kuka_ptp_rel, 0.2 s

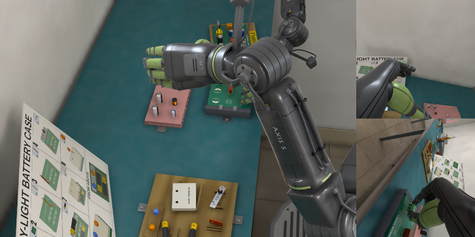R joints 78 48 -117 135 2 -43 23, 372 -59 50, 65 2 -76, -1 100 1, 4, tips 15 33 124, 16 60 126, 7 45 63, -10 43 56, -22 42 51. L joints 62 64 -10 108 90 -81 72, 467 282 462, 22 -81 -55, -96 -27 1, 96, tips 15 12 123, 21 -106 124, 4 -106 125, -13 -107 122, -28 -104 102. Torso joints 409. Base. Camera 310 992 1022, 17 -69 -71, -98 -19 -5

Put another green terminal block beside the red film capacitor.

R: PTP_REL {A1 -0.61, A2 0.28, A3 0.20, A4 -0.43, A5 -0.56, A6 0.79, A7 0.27}
R: GRIP(0.1)
